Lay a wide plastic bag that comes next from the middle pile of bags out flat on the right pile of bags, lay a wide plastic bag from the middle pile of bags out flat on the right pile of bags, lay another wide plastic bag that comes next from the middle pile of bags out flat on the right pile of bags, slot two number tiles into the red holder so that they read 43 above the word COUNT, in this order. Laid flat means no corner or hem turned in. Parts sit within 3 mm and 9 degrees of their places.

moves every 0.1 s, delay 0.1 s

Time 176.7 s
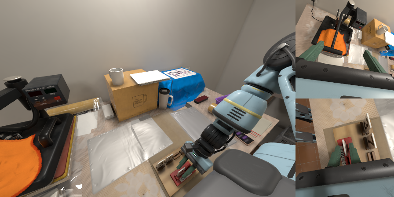C533 R532625298451584477453497588024e591508315 L377497240479564574587477544110e377518149 E471534

R500485501500500500505
R495480505
R487479508499500500506
R477484512499500501500
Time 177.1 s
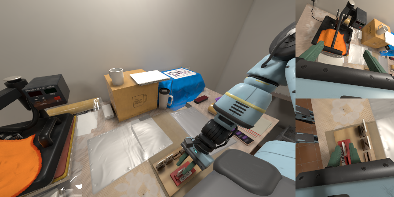C533 R530617299451584477453497588024e584499312 L377497240479564574587477544110e377518149 E471534

R468492515499500502500
R465499516499500502500
R467504515499500502500e480511513
R475506512e490513511
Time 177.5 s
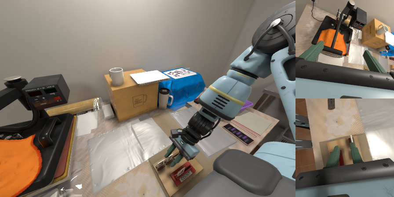C533 R515615306449582475453497588030e573499316 L377497241479564574587477544110e378518149 E471534

R484506508
R492503504500500501500
R497501501
hold
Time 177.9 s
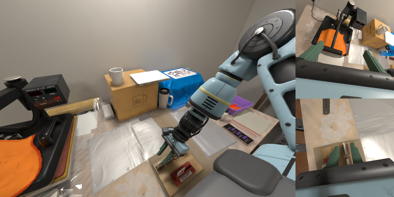C533 R511617308448582475453497588030e571502318 L377497240479564574587477544110e378518149 E471534

hold
R500504499
R501510498
R501516498
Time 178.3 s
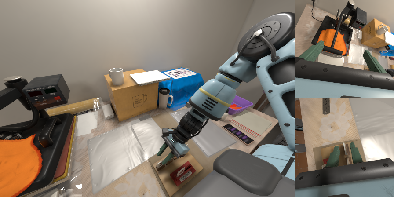C533 R511619308448582475453497588030e572504320 L377497240479564574587477544110e378518149 E471534

R500520499
R500519500
R500515500500501500500
R500509500
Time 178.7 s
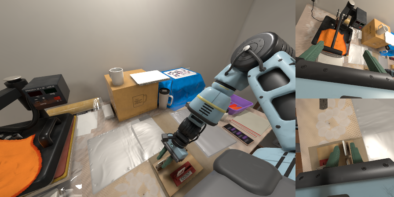C533 R511627307448582475454497589030e574513323 L377497240480564574587477544110e377518149 E471534

R500504500
hold
hold
R500500500500500500470
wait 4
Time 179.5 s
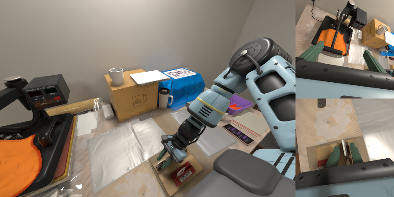C533 R511628307448582475454497589030e574514324 L377497240479564574587477544110e377518149 E471534

hold
hold
hold
hold
